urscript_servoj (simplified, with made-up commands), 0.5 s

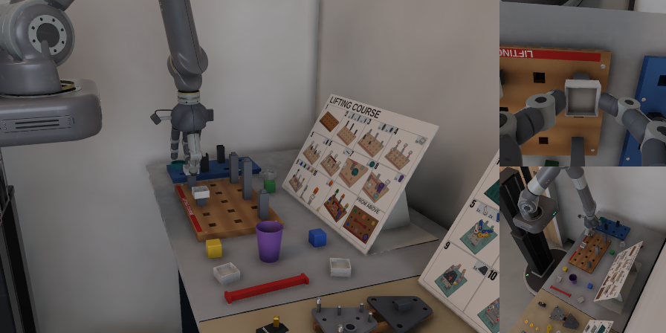R joints -31 36 2 131 1 15 -66, 387 219 888, -1 4 -100, 0 100 4, 31, tips 0 -29 175, 30 101 174, 0 25 177, -30 95 176. Torso joints 862. Base. Camera 165 -952 1282, 30 90 -32, 95 -32 -1
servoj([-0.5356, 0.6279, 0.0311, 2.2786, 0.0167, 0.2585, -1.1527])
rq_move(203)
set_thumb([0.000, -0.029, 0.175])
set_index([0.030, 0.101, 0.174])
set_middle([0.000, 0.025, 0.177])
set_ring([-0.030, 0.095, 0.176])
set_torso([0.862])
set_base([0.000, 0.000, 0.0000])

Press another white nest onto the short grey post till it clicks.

servoj([-0.5345, 0.6460, 0.0325, 2.2734, 0.0197, 0.2423, -1.1487])
rq_move(227)
set_thumb([0.000, -0.004, 0.166])
set_middle([0.000, -0.011, 0.160])
set_ring([-0.030, 0.094, 0.176])
set_base([0.000, 0.000, -0.0001])
